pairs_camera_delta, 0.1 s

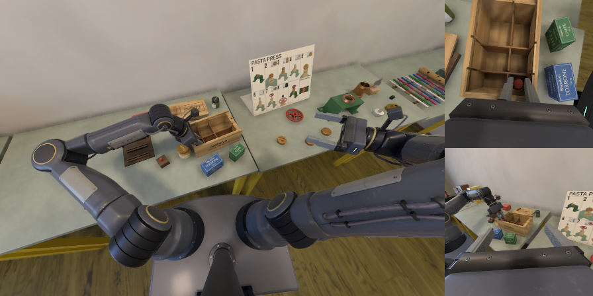R 299 -69 476, -84 -32 43, 52 -71 48, 110. L -107 -34 676, 40 29 87, 44 77 -46, 24. Base. Camera 650, 0 -51 -86

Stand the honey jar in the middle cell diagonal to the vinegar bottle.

R: position x=+0 y=+0 z=+0 rotation rx=+0.1 ry=+0.0 rz=+0.0 | L: position x=-7 y=-12 z=-25 rotation rx=-0.1 ry=-1.5 rz=-2.6 | base forward=+0 left=+0 turn_left=+0.0
